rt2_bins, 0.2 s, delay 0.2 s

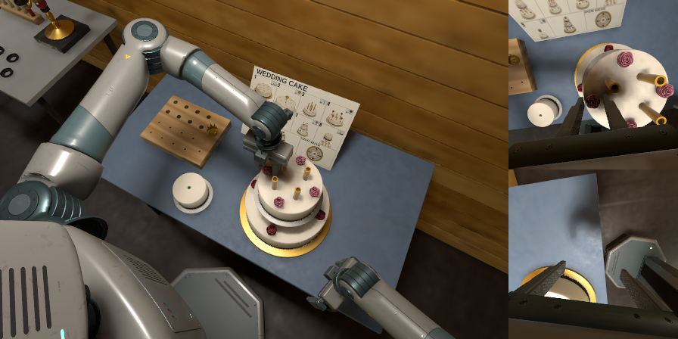R 425 -240 151, 0 14 -99, -100 1 0, 128. L 534 99 287, 0 0 -100, 26 -97 0, 43. Base. Camera 231 -172 1116, 30 33 -90, 69 -72 -3

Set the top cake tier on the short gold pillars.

0 128 128 128 128 128 128 0 127 130 153 128 128 128 169 128 128 128
